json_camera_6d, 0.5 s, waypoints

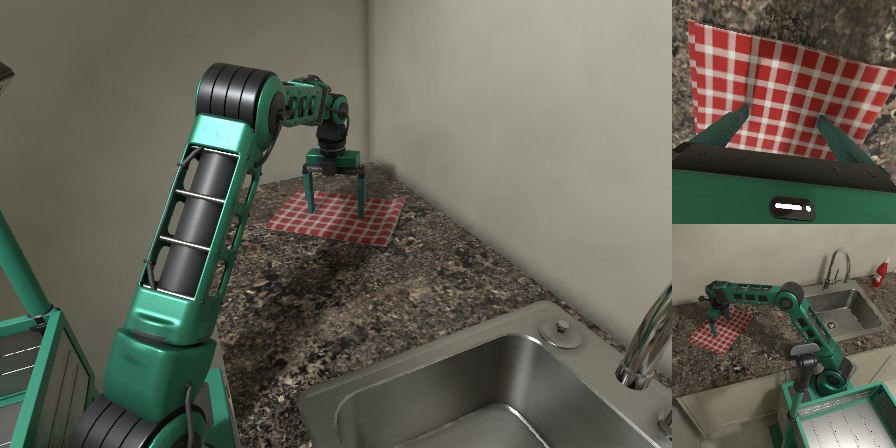R 0 -36 1076, 5 86 51, 96 11 -27, 128. Camera 1444, -5 -86 -51
{"arm": {"position": [0.000, -0.036, 1.076], "rotation": [0.285, -0.506, 0.814, 0.957, 0.107, -0.269], "gripper": 0.128}}

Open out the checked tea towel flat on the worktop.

{"arm": {"position": [0.028, -0.054, 1.111], "rotation": [0.780, -0.353, 0.517, 0.624, 0.374, -0.686], "gripper": 0.128}}
